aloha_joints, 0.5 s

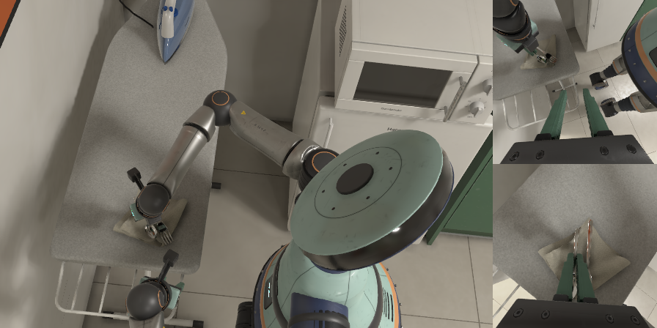R joints 91 37 -95 106 -110 99 126, 466 -211 917, 22 -33 -92, -84 -54 0, 5. L joints 89 38 -76 113 -71 73 -30, 359 14 1023, -11 -54 -84, -97 23 -2, 32. Torso joints 322. Camera 236 572 2326, -1 -57 -82, -99 -8 7
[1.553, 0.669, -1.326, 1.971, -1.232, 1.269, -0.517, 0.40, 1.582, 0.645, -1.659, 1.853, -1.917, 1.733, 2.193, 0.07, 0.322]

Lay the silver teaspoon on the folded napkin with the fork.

[1.552, 0.669, -1.326, 1.971, -1.232, 1.269, -0.517, 0.40, 1.543, 0.640, -1.681, 1.845, -1.957, 1.700, 2.205, 0.22, 0.322]
